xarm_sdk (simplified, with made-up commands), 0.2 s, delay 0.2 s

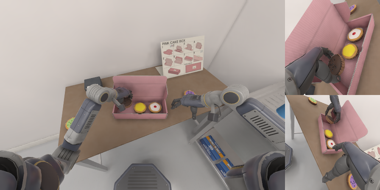R 395 -218 145, 0 0 -100, 58 81 0, 96, tips 15 -12 123, 23 106 124, 6 107 125, -10 40 66, -21 39 60. L 491 107 109, 13 5 -99, -78 62 -7, 74, tips 16 -5 124, 24 -94 125, 6 -92 126, -10 -43 56, -22 -42 50. Base. Head 0 50. Camera 110 -1 631, 64 0 -77, 0 -100 0
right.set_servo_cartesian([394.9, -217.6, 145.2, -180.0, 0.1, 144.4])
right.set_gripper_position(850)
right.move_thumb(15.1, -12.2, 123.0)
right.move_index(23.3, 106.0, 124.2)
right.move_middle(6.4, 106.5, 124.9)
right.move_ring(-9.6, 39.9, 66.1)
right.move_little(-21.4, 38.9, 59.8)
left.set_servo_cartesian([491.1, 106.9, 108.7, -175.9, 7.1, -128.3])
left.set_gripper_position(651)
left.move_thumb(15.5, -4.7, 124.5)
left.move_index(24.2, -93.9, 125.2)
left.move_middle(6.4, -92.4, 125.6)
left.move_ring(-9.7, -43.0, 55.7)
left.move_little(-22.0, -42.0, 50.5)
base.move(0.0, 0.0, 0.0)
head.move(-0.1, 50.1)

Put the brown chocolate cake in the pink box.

right.set_servo_cartesian([395.2, -217.7, 145.1, -180.0, 0.1, 144.4])
right.move_thumb(15.5, -12.2, 122.6)
right.move_index(23.3, 105.9, 123.6)
right.move_middle(6.4, 106.7, 124.9)
right.move_ring(-9.6, 39.9, 65.8)
right.move_little(-21.0, 39.4, 59.4)
left.set_servo_cartesian([495.9, 112.8, 79.2, -176.0, 7.1, -128.3])
left.set_gripper_position(512)
left.move_thumb(16.5, -13.7, 124.4)
left.move_index(23.2, -85.9, 126.2)
left.move_middle(6.4, -89.4, 125.6)
left.move_ring(-9.8, -43.3, 55.6)
left.move_little(-21.3, -41.3, 51.3)
head.move(0.1, 50.1)
